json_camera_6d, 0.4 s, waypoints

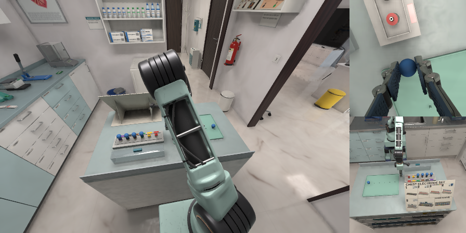R -54 62 811, 1 73 68, -15 -67 73, 29. Base. Camera 1573, 0 -73 -68
{"arm": {"position": [-0.054, 0.062, 0.811], "rotation": [-0.988, 0.110, -0.108, -0.154, -0.671, 0.725], "gripper": 0.029}, "base": [0.000, 0.000, 0.000]}

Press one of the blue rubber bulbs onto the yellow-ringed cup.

{"arm": {"position": [-0.154, 0.068, 0.786], "rotation": [-0.988, 0.109, -0.111, -0.156, -0.670, 0.726], "gripper": 0.019}, "base": [0.000, 0.000, 0.000]}
